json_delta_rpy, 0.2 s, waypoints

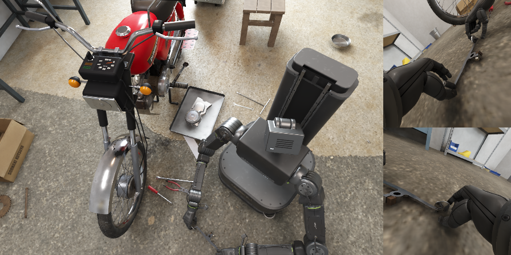R 517 -107 16, 15 38 -91, 98 3 17, 14, tips 12 21 104, 13 59 105, 6 36 62, -8 34 55, -18 32 50. L 511 107 31, 19 -24 -95, -74 60 -30, 30, tips 13 -18 105, 20 -60 106, 5 -61 105, -8 -33 55, -18 -33 50. Base. Camera 567 81 1551, -31 -37 -88, -67 74 -7

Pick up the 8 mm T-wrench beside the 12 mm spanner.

{"right": {"position": {"x": -1.3, "y": -2.9, "z": 6.3}, "thumb": {"thumb_x": 0.1, "thumb_y": 0.4, "thumb_z": -0.8}, "index": {"index_x": 0.0, "index_y": -0.2, "index_z": 0.0}, "middle": {"middle_x": 0.0, "middle_y": 0.3, "middle_z": -0.1}, "ring": {"ring_x": 0.0, "ring_y": 0.0, "ring_z": 0.1}, "little": {"little_x": 0.6, "little_y": 0.1, "little_z": -0.4}}, "left": {"position": {"x": -1.2, "y": 1.7, "z": 6.8}, "grip": 0.38, "thumb": {"thumb_x": -0.1, "thumb_y": -0.1, "thumb_z": 0.0}, "index": {"index_x": 0.0, "index_y": 0.1, "index_z": 0.0}, "middle": {"middle_x": 0.0, "middle_y": 0.1, "middle_z": 0.0}, "ring": {"ring_x": 0.0, "ring_y": -0.1, "ring_z": 0.2}, "little": {"little_x": -0.2, "little_y": -0.3, "little_z": -0.2}}}
